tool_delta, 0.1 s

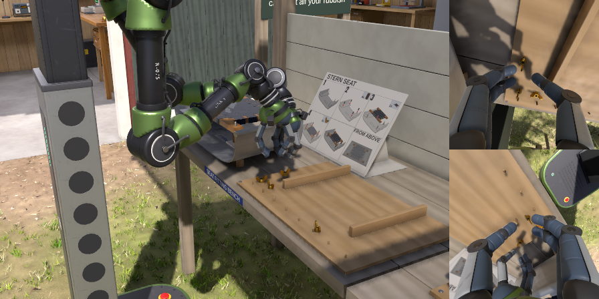R 134 489 1265, 0 100 0, -99 0 16, 24, tips 0 -21 146, 12 20 147, -12 20 147. L 189 550 1402, -2 100 3, 55 4 -83, 24, tips 0 21 145, 12 -20 146, -12 -20 147. Base. Camera 1401, -1 36 93, 100 2 0

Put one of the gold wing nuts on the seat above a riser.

R500500500500500500501t500500500i500501500m500500500 L500500523499500500501t500500500i500500500m500500500 B500500500
